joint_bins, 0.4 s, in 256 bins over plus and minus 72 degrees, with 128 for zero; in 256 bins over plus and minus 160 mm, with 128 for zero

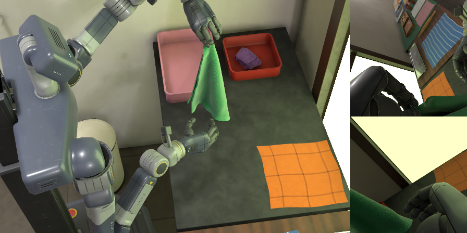R joints 96 16 -117 131 5 -44 93, 462 -49 177, 49 84 -24, 86 -51 -2, 43, tips 15 17 124, 21 76 126, 4 75 126, -13 75 121, -28 78 109. L joints 28 107 -49 65 113 -89 -54, 525 54 424, 38 -17 -91, 16 98 -12, 0, tips 18 -38 125, 22 -54 127, 7 -50 126, -13 -47 122, -28 -49 110. Torso joints 466. Base. Camera 110 -959 1429, 17 60 -78, 94 -33 -5

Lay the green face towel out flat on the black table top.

106 111 103 125 49 95 171 105 127 125 128 128 129 128 128 129 128 128 128 128 128 128 128 128 128 128 128 128 128 128 0 128 128 128 128 128 128 128 128 128 128 128 128 128 128 128 128 128 128 128
